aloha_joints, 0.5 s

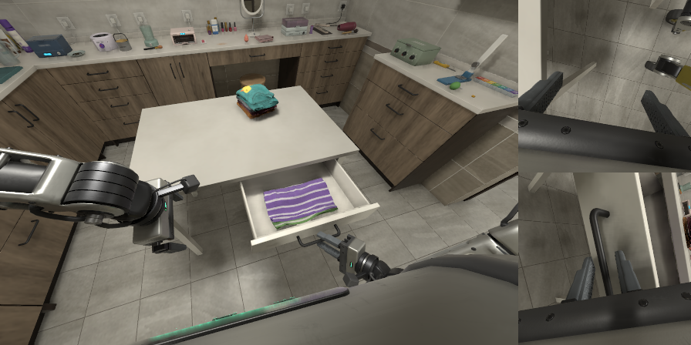R joints 30 67 -121 104 -89 -55 -115, 240 -251 764, 75 47 -47, 52 4 86, 30. L joints 105 43 -126 138 -114 61 13, 311 138 949, 18 -8 -98, -98 -5 -18, 110. Torso joints 478. Base. Head -12 52. Camera 113 -16 1344, 60 -13 -79, -21 -98 0
[1.840, 0.749, -2.207, 2.414, -1.998, 1.073, 0.224, 1.00, 0.529, 1.173, -2.111, 1.819, -1.551, -0.953, -2.010, 0.27, 0.478, 0.000, 0.000, 0.000, -0.210, 0.908]

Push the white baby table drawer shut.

[1.841, 0.750, -2.207, 2.414, -1.998, 1.073, 0.223, 1.00, 0.528, 1.173, -2.110, 1.819, -1.551, -0.953, -2.010, 0.18, 0.478, 0.000, 0.000, 0.000, -0.208, 0.909]
